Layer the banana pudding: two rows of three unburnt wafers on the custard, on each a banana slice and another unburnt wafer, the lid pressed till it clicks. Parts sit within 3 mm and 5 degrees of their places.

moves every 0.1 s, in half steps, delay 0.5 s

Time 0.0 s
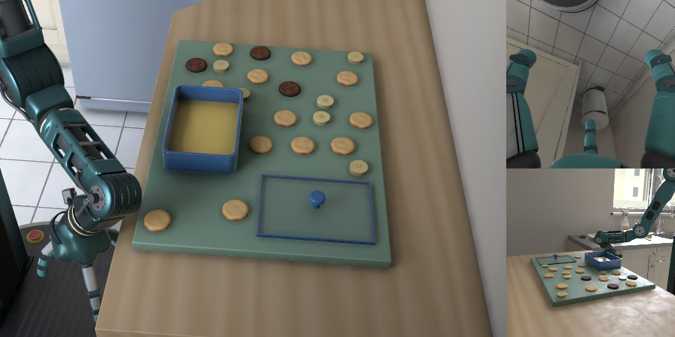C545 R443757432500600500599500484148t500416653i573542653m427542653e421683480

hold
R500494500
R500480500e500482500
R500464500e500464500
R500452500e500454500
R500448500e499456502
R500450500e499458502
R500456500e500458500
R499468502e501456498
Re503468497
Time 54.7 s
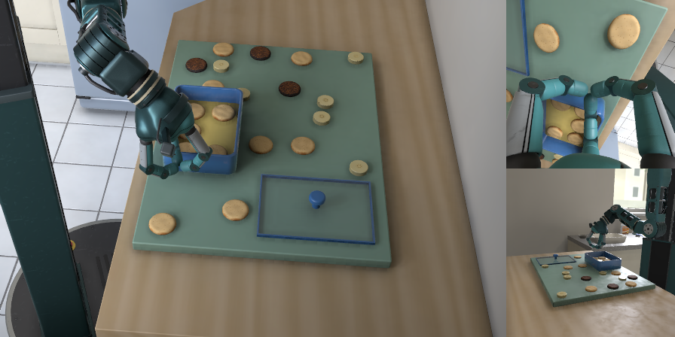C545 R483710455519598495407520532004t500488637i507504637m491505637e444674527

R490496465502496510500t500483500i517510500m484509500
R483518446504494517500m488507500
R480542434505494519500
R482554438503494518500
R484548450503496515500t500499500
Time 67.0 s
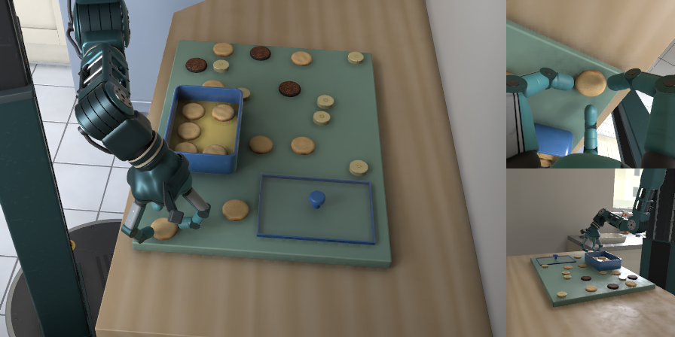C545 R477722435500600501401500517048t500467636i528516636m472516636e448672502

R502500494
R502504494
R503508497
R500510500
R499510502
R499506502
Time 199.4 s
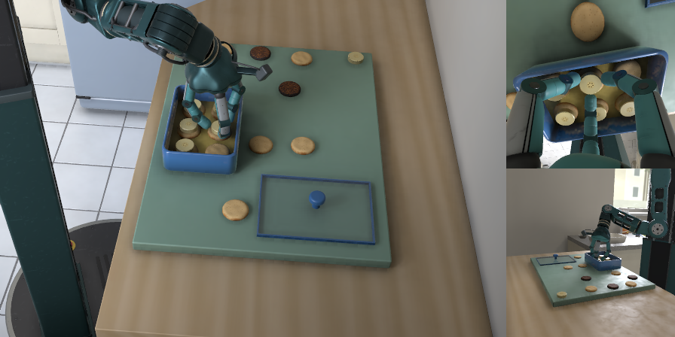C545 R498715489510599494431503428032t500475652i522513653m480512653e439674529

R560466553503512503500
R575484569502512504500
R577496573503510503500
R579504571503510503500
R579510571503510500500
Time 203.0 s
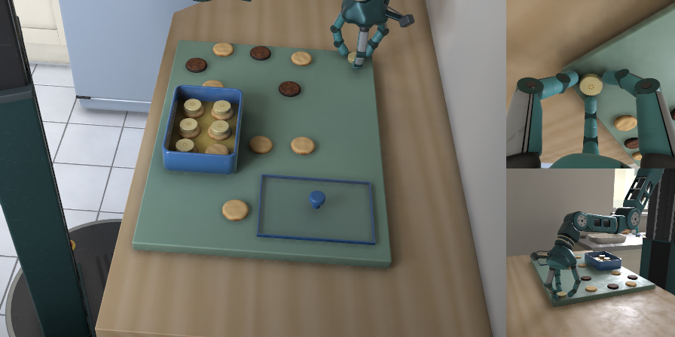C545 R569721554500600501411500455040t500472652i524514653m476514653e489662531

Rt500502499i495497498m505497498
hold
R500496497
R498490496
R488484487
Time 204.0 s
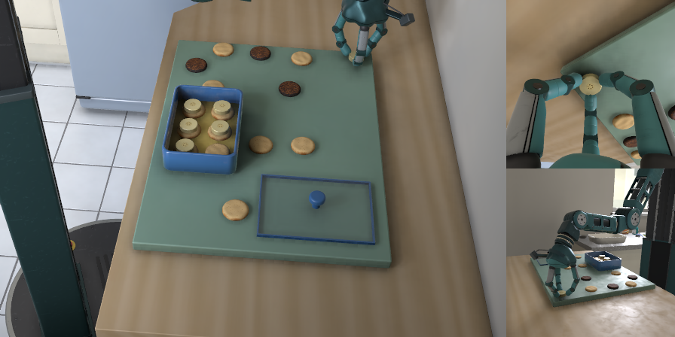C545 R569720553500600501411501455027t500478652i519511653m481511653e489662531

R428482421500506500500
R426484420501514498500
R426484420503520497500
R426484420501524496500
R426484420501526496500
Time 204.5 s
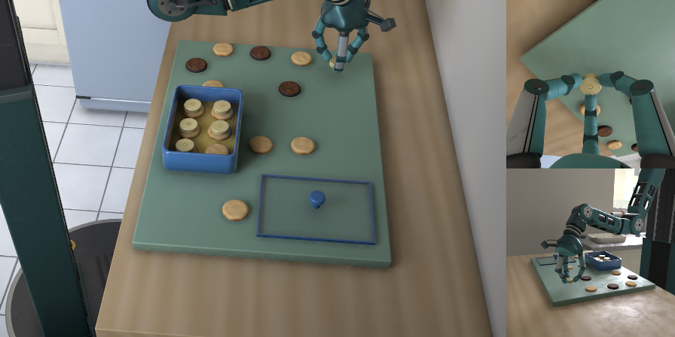C545 R556714538501600501410501455027t500478652i519511652m481511652e476668525

R425486418501528496500
R426486420502530494500
R426488420504532493500
R428488421504534493500
R431488424502536494500
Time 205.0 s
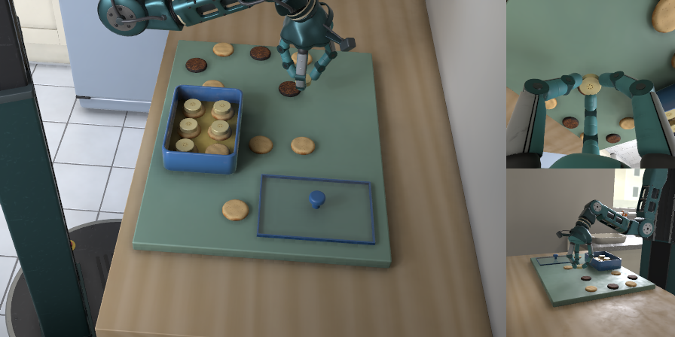C545 R536710517505600502405505470027t500478652i519511652m482511652e457674520

R434490429502536494500
R439494433504536493500
R445496438504538493500
R451496446504538493500
R458500454504536493500
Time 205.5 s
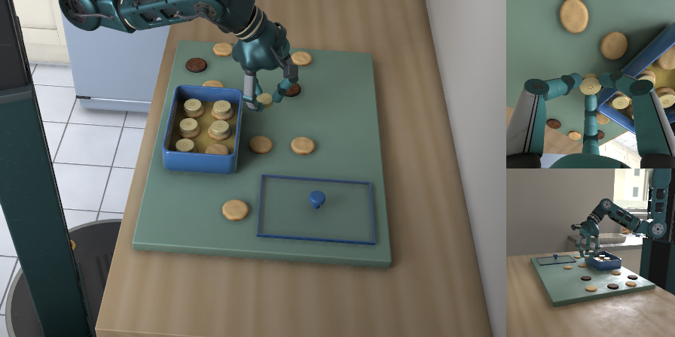C545 R517706497512599504401512498027t500478652i519511652m482511652e440674524

R463504461504536493500
R470508470502534494500t500503499i497497499m503497499
R483510480501528496500
R492510491501520496500
R495508496501514498500
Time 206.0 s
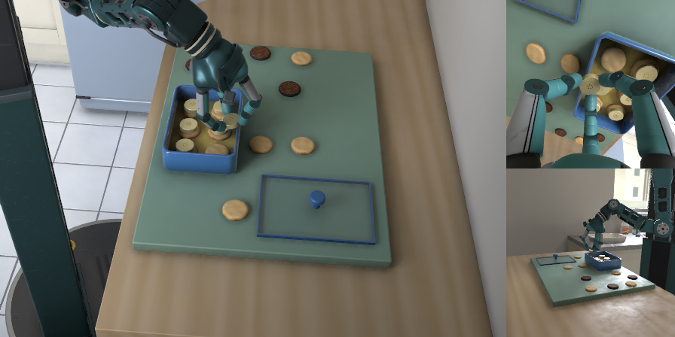C545 R503704482519598503406518528027t500478652i519511652m482511652e435673533

R498506499500508500500
hold
hold
hold
R499512502
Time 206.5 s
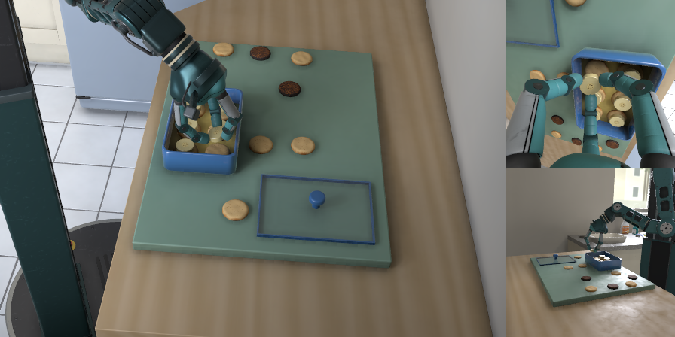C545 R497706475526597499419522554026t500478652i519511653m481511653e434672539

R499522504
R500530503
R500530500
R500524500
R500516500t500502499i497498499m503498499
Rt500501500i499499500m501499500
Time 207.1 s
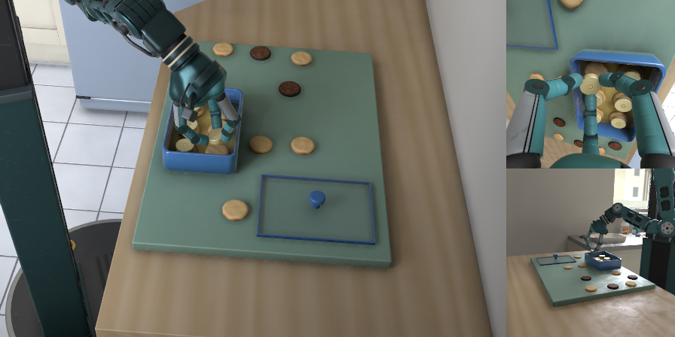C545 R497708475526597498420522555026t500478652i519511653m481511653e433672540

Rt500499500i501500500m499500500
Rt500498500i501501500m499501500
Rt500498500i502501500m498501500
Rt500497500i503502500m498501500
Rm498501500
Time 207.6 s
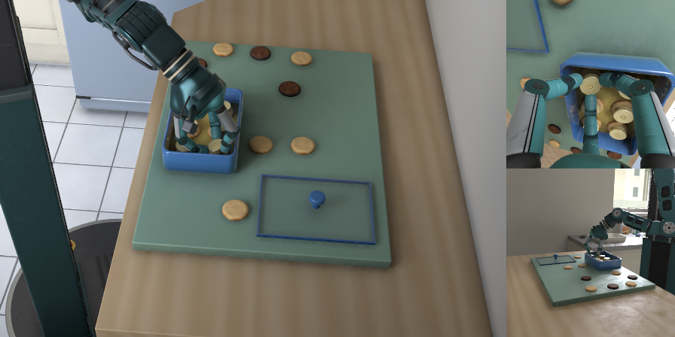C545 R497714475526597498420522555026t500478652i519511653m481511653e432671541

Rt500499500m498501500
hold
R500492500
R500484500m500500499
R503468500500498503500
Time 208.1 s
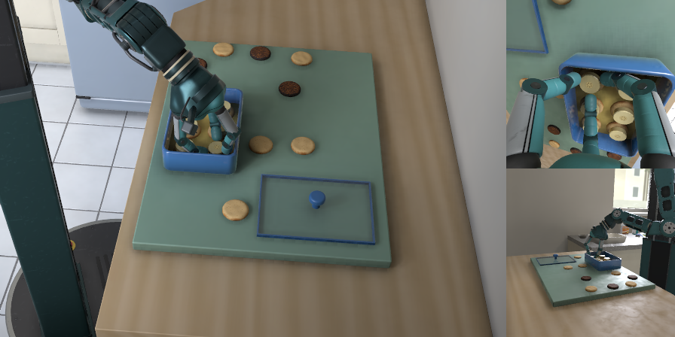C545 R497714475526597498420522555032t500475652i521512653m479512653e432671541

R509456502500494506500
R523452504500488513500
R536458507499484520500
R545474509499482523500
R543492510501482524500
R536508510500484521500
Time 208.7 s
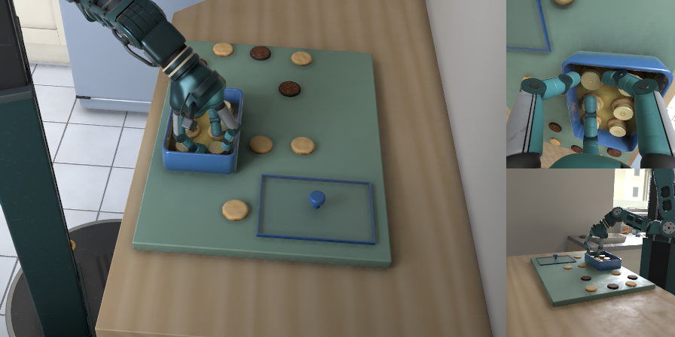C545 R497711476525597499419522555034t500475652i523513653m478513652e433671540

R528516508500488516500
R516520506499492510500
R507518504
R503510500500498500500
hold
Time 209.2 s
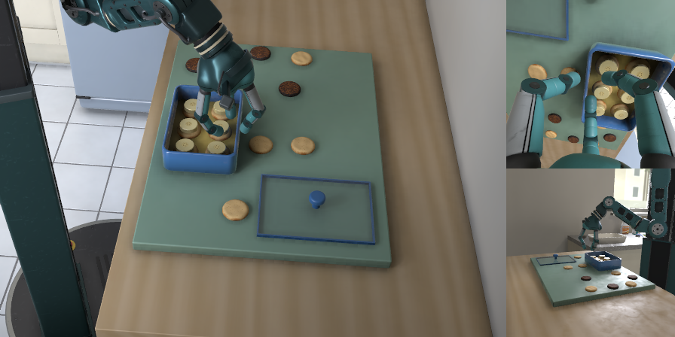C545 R505703477509600500410508543034t500475652i523513653m478513652e440674526

hold
R500500500500500500500
R500500500t500497500i502501499m498501500
R499500492t500494500i504502499m495503500
R498498477
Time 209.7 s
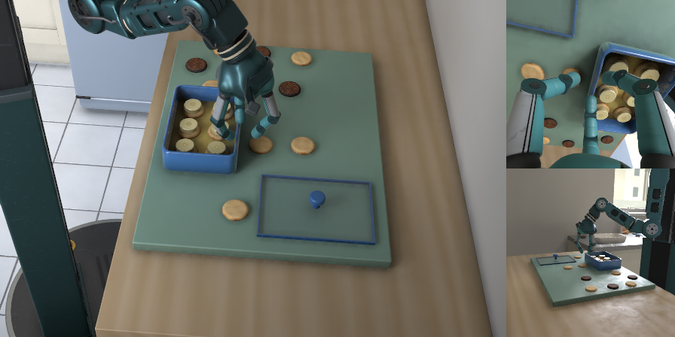C545 R509707479500600500407500537034t500475652i523513653m478513652e444674522

R497496463500504500500t500497500i503502500
R496494449500508500500
R494490435500512500500
R493488421500514500500
R491494411499518502500
R491504409499520502500
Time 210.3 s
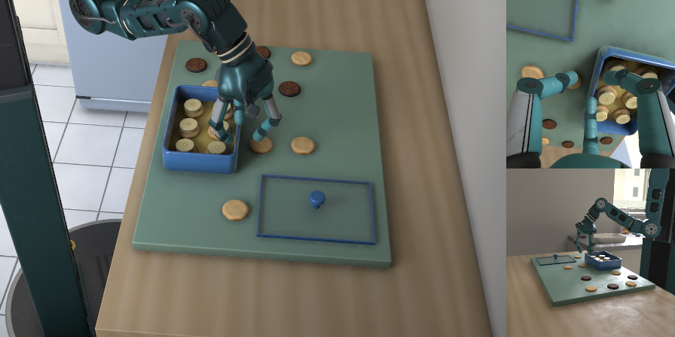C545 R509707476500600500407500537042t500470653i525515652m475515652e445674521

R493524421500516500500
R496540439500512500500
R497546466
R499542483
R500530494
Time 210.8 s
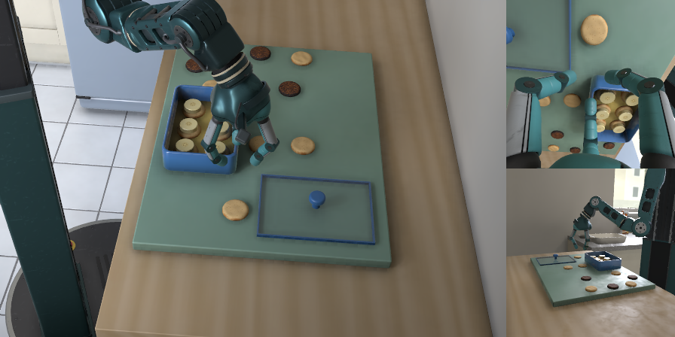C545 R507705461500600501411500545045t500469653i527515652m473515652e452674513

R498520499
hold
hold
R500500500
hold
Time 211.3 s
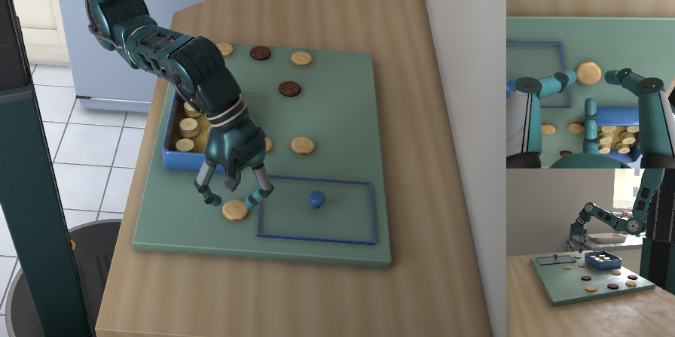C545 R506714445500600501416499555045t500469653i527515652m473515652e455672507

hold
R502502501498502499500
R503506503
R502514501
R502520501
R500520500
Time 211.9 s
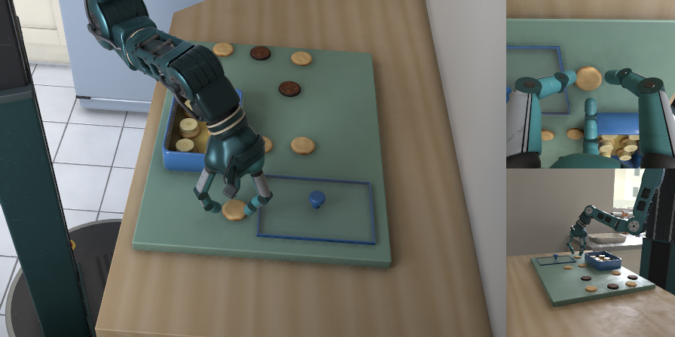C545 R506717445500600501416500555045t500469653i527515652m473515652e455673507

R500516500
R500510500
R500504500
R497502497
R491502495
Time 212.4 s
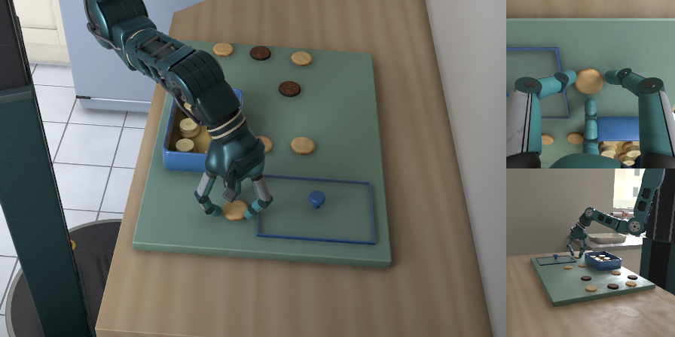C545 R506719445500600500417500556045t500469653i527515652m473515652e454673508

R488502493
R487502494
R487502494i501501501
R487502494
Rm501500501
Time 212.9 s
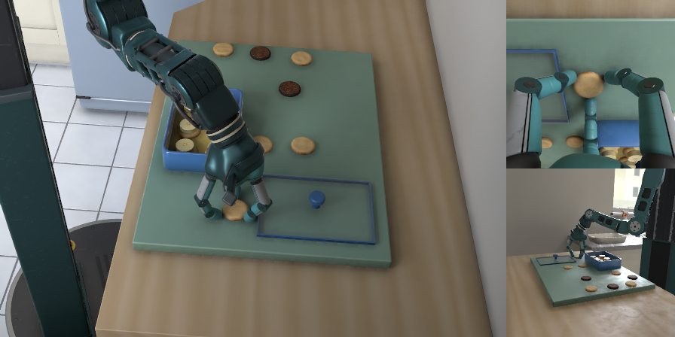C545 R506721445501600500417500556045t500469652i526515652m473516652e454673509

R494500498i502501501
R498496499i503502501
R498490499
R501474498i501500500
R502458501
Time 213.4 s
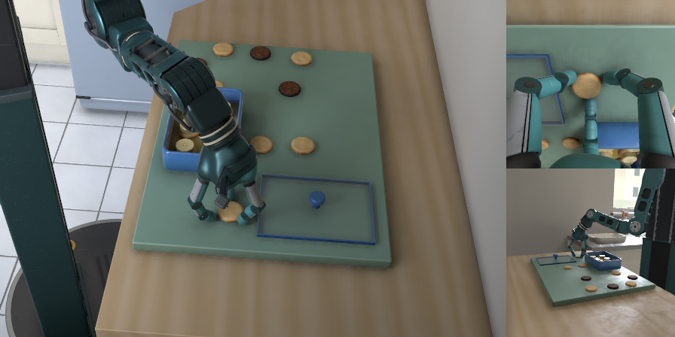C545 R503721443501600500417501556044t500469653i525514652m473516652e453673509

R503448503
R503448503
R503458500
R501472498
R500486500
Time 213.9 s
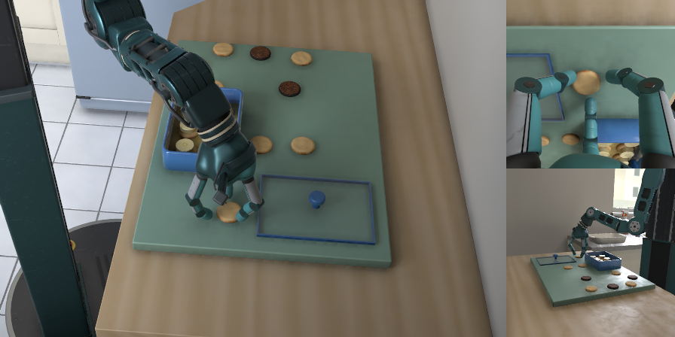C545 R503718443500600500417500556045t500469653i528516653m474515653e453673508

hold
hold
R500500500
Rm499500500
Rt500492503i506503502m493504502
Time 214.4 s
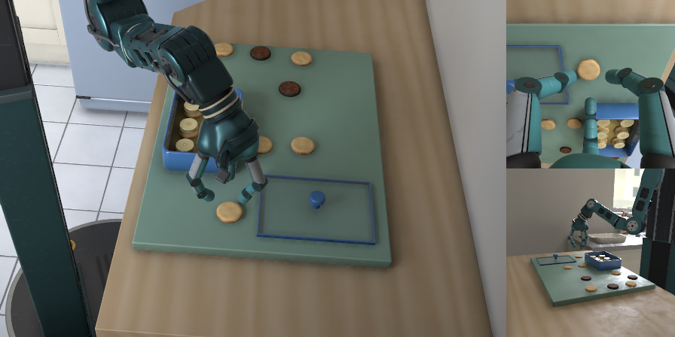C545 R503707443501600500417501556045t500469653i527516653m474515653e455672506

Rt500479504i521512504m478513504
Rt500462503i536521502m464521502
Rt500455498i539523498m461523498
Rt500469496m472516495
Rt500482496
Rt500492498i505503498
hold
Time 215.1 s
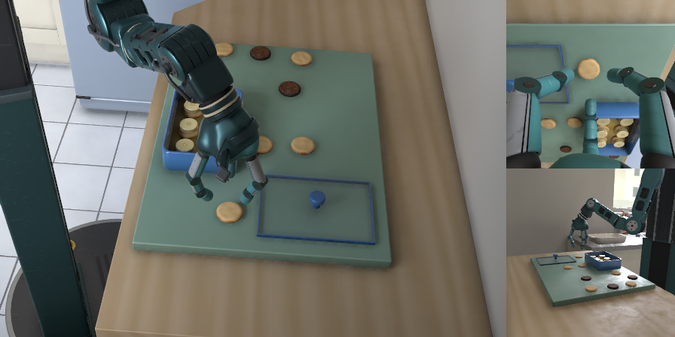C545 R503707443500600500417500556052t500465654i530517654m471517654e455672506

hold
R502496501500498500500t500507500i498499500m503499500
R503492503t500514500i493496500m508496500
R505490507500496500500i490494500m511494500
R508488512500494500500t500509500i491495500m510494500
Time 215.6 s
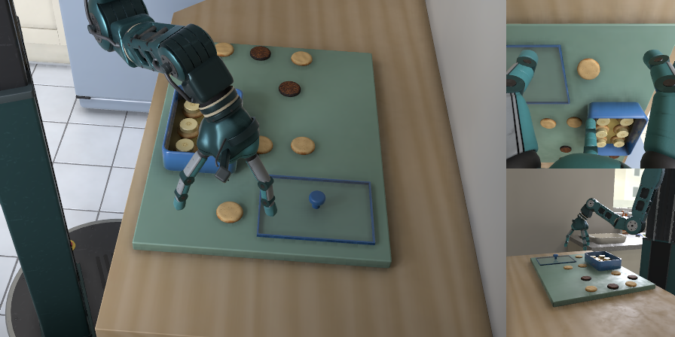C545 R503707443500600500417500556148t500416653i572541653m428542653e455672506

R514490517500492500500t500506500i491495500m510494500
R519494524500490500500t500505500i491495500m510494500
R521500528500490500500t500505500i491495500m510494500
R522502529500492500500t500506500i491495500m510494500
R525504529500492500500t500507500i491495500m510494500
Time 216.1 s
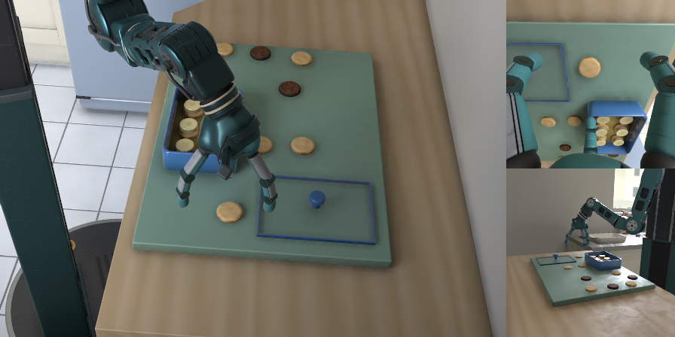C545 R504706444500600500416500555138t500424653i568539653m433539653e456672505

R525504529500492500500t500508500i491495500m510494500
R522506529500494500500t500508500i491495500m510494499
R522508529500494500500t500508500i490494499m510494494
R524508531500492500500t500508500i490494495m510494490
R524510531500492500500t500508499i490494490m511494485
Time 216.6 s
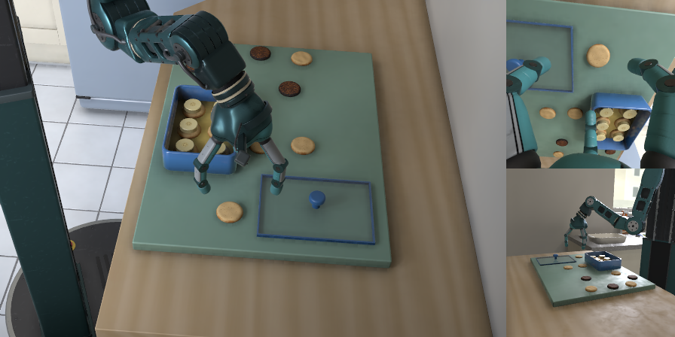C545 R508705450500600500412500548107t500435653i553531653m449529653e456672507

R522510529501494498500t500510498i490494486m504498494
R522510529501494498500t500512492i496498493m503498493
R524510528500494500500t500512489i497498493
R524510528500494500500t500511487i498499496
R524510528500494500500t500507496i496498497m503499499
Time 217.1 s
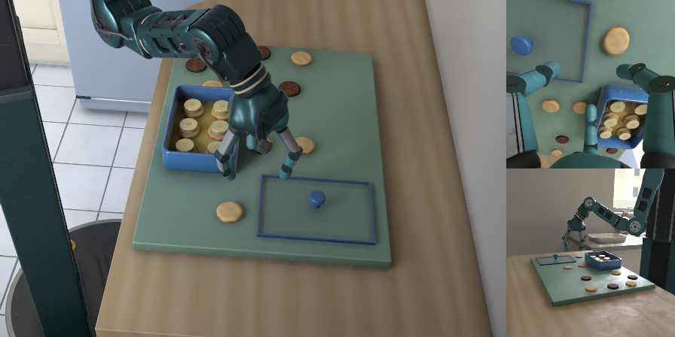C545 R515706458500600500409500542075t500447653i539522652m465520648e456673510

R522510529500494500500t500500503i496498497m503498499
R522512529500492500500t500498502i500500499m500500501
R522512529501492498500t500501495m499501500
R522512529501494498500
R522510529500494500500t500502496
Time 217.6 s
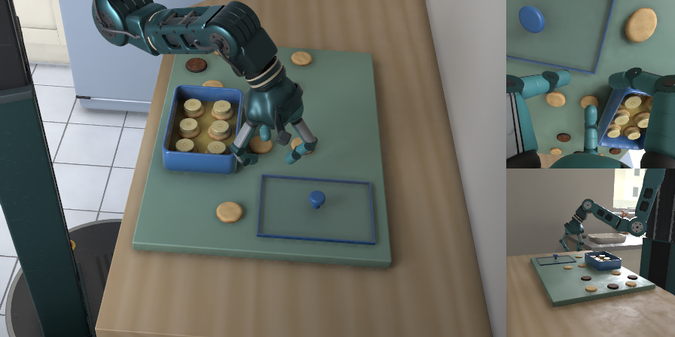C545 R521709465500600500407500536051t500464642i529517638m472516636e457673512

R524512528500494500500
R522512526500492500500t500500499
R522514526500492500500
R522514526501492498500
R521516528501492498500
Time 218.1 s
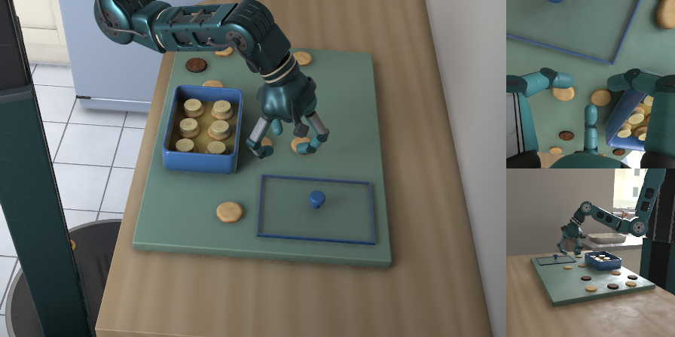C545 R527712473500600500405500531048t500467638i528516636m473516636e457673513

R521516528500492500500
R518520523500492500500
R514520517500494500500
R508518512500494500500
R505516507
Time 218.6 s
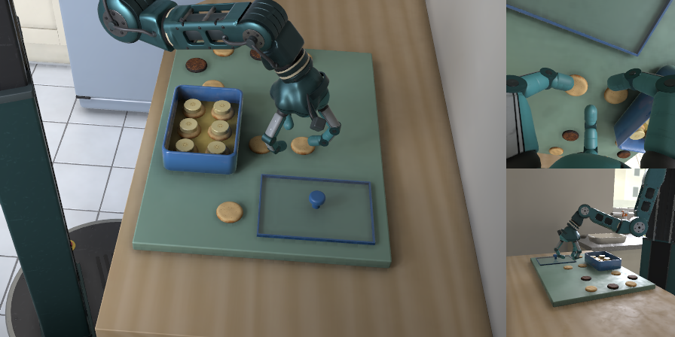C545 R533715480500600500403500524048t500468636i528516636m472516636e459673514

R502512501501498498500
R500508500
R500504500500498500500
hold
hold
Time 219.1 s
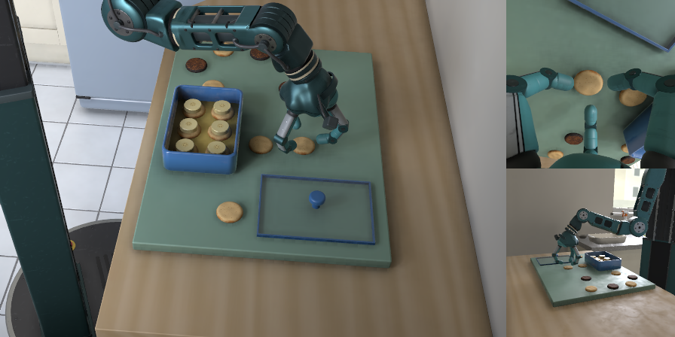C545 R537720485500600500402500518048t500468636i528516636m472516636e460673515

R502506501
R502514501
R502518501
R500514500
R500508500
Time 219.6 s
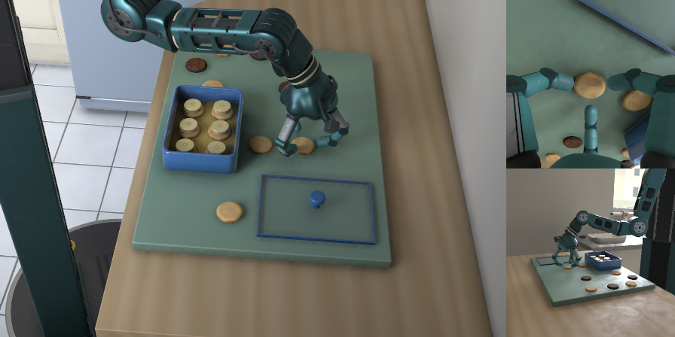C545 R537722485500600500401500516048t500468636i528516636m472516636e460673515

hold
hold
Rt500502500i498499500m502499500
Rt500505500i496498500m504498500
hold
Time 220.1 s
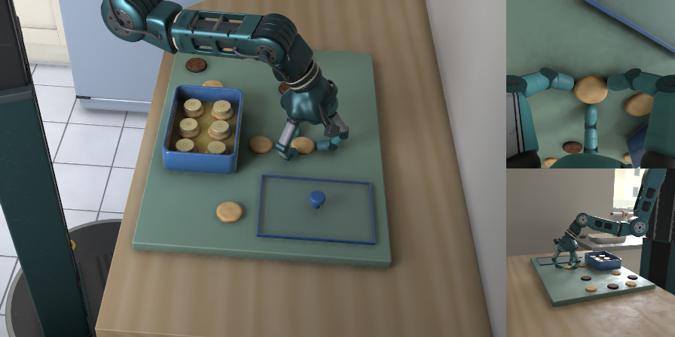C545 R538725486500600500401500516048t500468636i528516636m472516636e460673515

Ri496498500m504498500
Rt500505500i496498500m504498500
Rt500501500i499499500m501499500
Rt500502499i497498498m504498498
Rt500502498i496498497m504497497
R499500502t500503498i495497497m505497497
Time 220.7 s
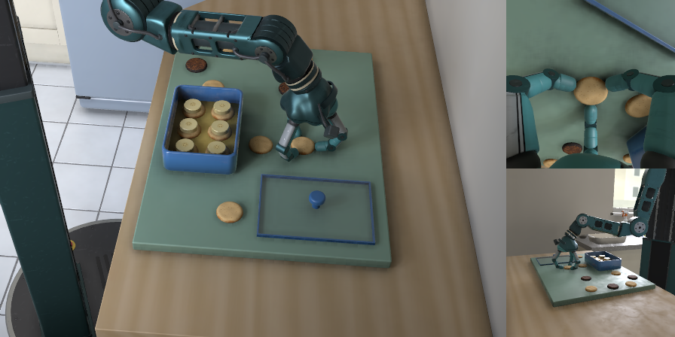C545 R538725486500600500401500516041t500472636i525515636m475514636e460673515

R499494502i496498498
R499484502
R493466502502498501500
R479452506506494502500
R450448516507488504500
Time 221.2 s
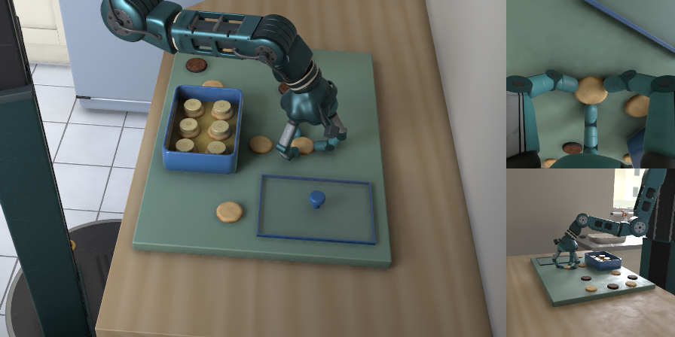C545 R538725486500600500401500516038t500473636i524514636m477514636e460673515

R421454525509484505500
R405464532509482508500
R398472534509482508500
R395478535509484508500
R395482535510484506500
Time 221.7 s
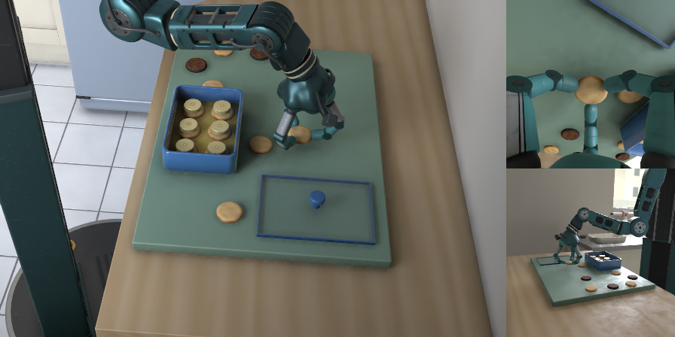C545 R535718487499600502401499513037t500473636i524514636m477514636e459673515

R397488536510484506500
R398492534509484508500
R412500530509484508500
R431508523509486508500
R457514514506488505500
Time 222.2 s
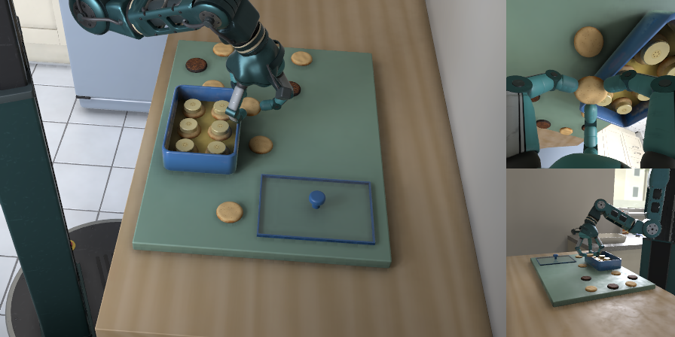C545 R509709495493599509400494498037t500473636i524514636m477514636e445674522

R479516506505492504500
R493512502
hold
hold
hold
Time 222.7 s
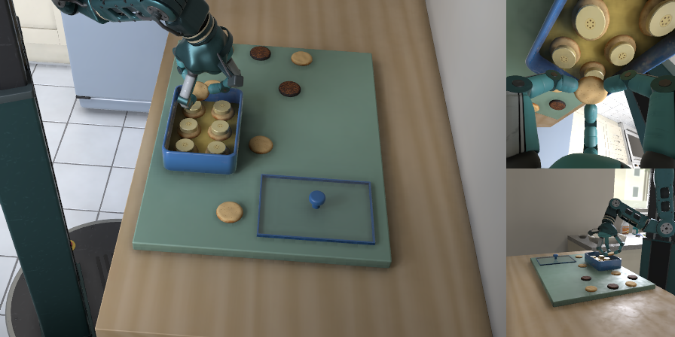C545 R487709503487598516402489484037t500473636i524514636m477514636e432673533

R502506501
R503514503
R503520503
R502520501
R500516500
R500510500t500502499i497498499m503498499
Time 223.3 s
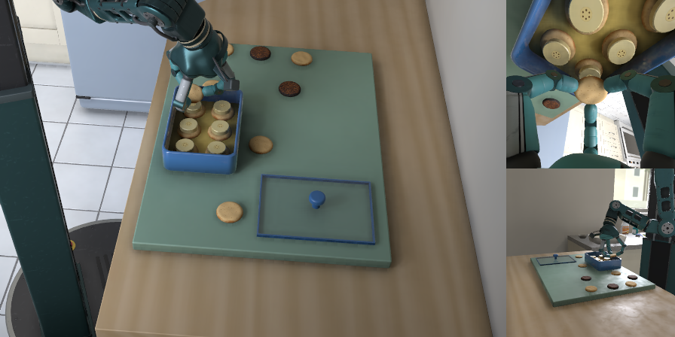C545 R485711504485597517402489481037t500473636i524514636m477514636e432672535

Rt500501500i499499500m501499500
Rt500499500i501500500m499500500
Rt500498500i501501500m499501500
Ri502501500m498501500
Rt500498500
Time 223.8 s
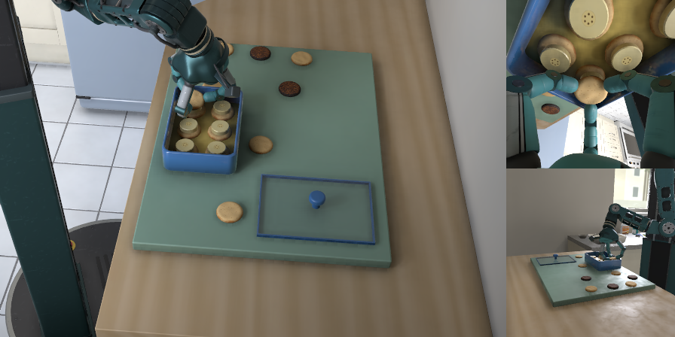C545 R486715504485597517402489481037t500473636i524514636m477514636e431672536

Rt500498500
Rm499501500
hold
R500494497498496499500
R502488491498494499500
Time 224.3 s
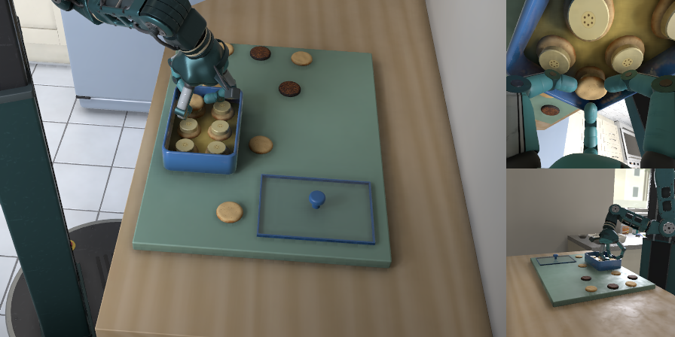C545 R486716504485597517402489481040t500472636i525514636m476514636e430672536

R509482474498488496500
R516480453497484495500
R522480430495480493500
R528484411495478493500
R531486401496478492500
R531490398496478492500t500498500i502501500m498501500
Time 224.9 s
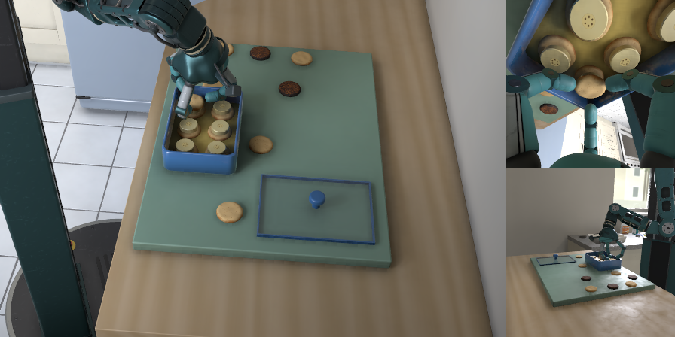C545 R486714503486598516403489478043t500470636i526515636m474515636e431672535

R531492398495480493500
R531494401495480493500
R531500401494480492500
R531508401494478492500
R531520404494478492500
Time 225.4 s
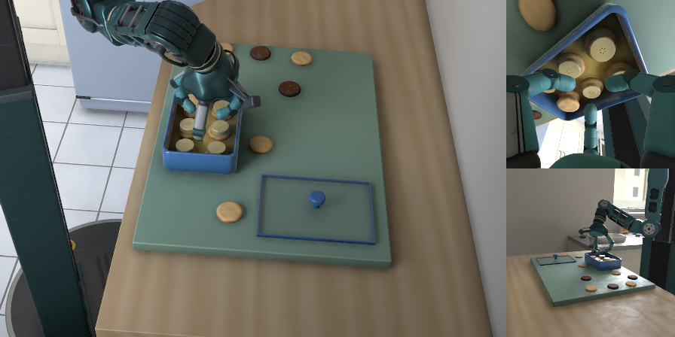C545 R493710482490599510408495461043t500470636i526515636m474515636e445674522

R527534413494478492500
R517548439495482493500
R510552467495486493500
R505542488495490496500
R501528498
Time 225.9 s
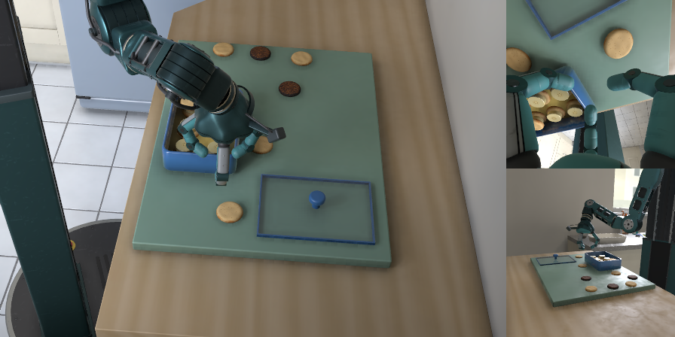C545 R501710456495600504417499444047t500468636i528516636m472516636e457671501

R500514500
hold
hold
hold
R500506503
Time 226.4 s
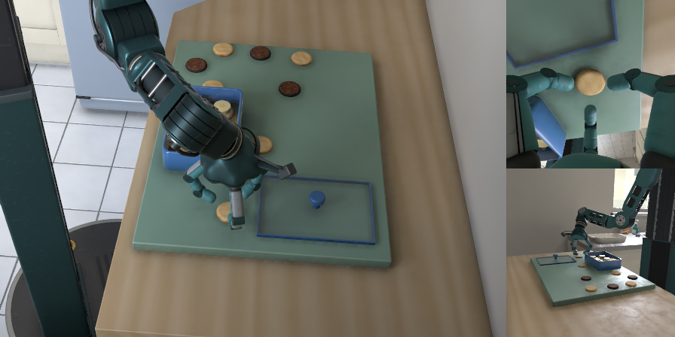C545 R504721444500600501425500434047t500468636i528516636m472516636e461667491

R500514503
R500518503
R500514500
R500508500
hold
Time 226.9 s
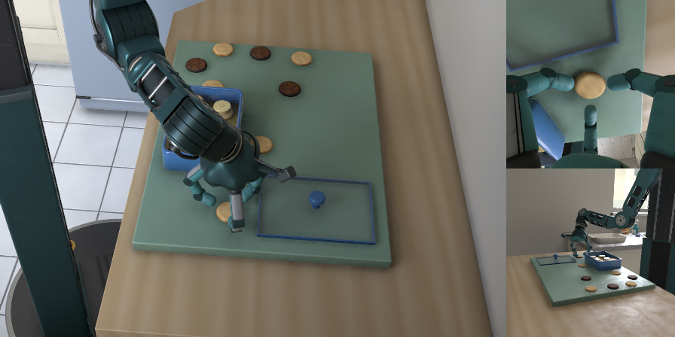C545 R504722444500600500425500434047t500468636i528516636m472516636e461667491

hold
Rt500504500i496498500m504498500
hold
Rm504498500
Rt500505500i496498500m504498500
